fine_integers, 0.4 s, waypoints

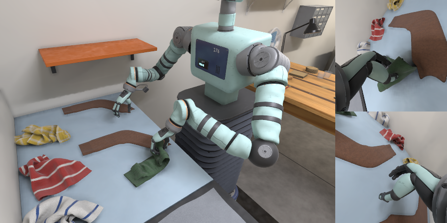R 414 -230 857, 1 0 -100, 98 18 1, 53, tips 12 6 104, 18 72 105, 4 72 105. L 395 92 849, -8 2 -100, -96 26 9, 10, tips 14 -30 103, 17 -53 104, 3 -53 105. Base. Camera 727 594 1414, -49 -69 -53, -83 56 3
41432,-22976,85722,20115,24042,18,5280,1242,642,10440,1772,7170,10535,353,7195,10517,39492,9207,84881,18778,-24523,-1081,1039,1351,-2959,10331,1732,-5257,10443,338,-5259,10480,0,0,0

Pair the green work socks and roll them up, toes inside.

41355,-22937,85765,20115,24043,18,5311,1224,621,10439,1769,7189,10535,356,7213,10520,40472,9145,85466,18877,-22466,-3231,0,1392,-3771,10081,1684,-4651,10237,352,-4848,10377,59,92,-10
